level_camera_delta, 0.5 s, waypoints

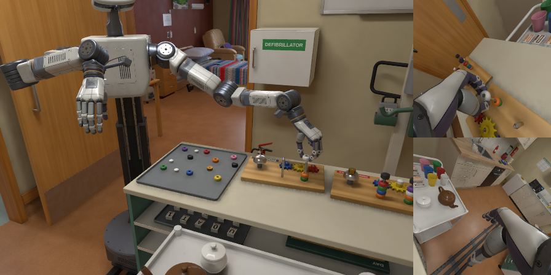R -332 310 875, 0 100 0, 12 0 -99, 96, tips 15 -12 123, 21 106 124, 4 106 125, -13 107 122, -28 104 102. L 370 511 1019, 0 100 0, -73 0 69, 21, tips 15 -28 124, 24 -66 126, 6 -64 125, -10 -42 56, -22 -42 51. Base. Camera 640, -1 39 92, 100 2 0

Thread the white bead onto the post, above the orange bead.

R500500500 L503504501500500500485t501493499i499505499m500502499r500500500l501501501 B500500500
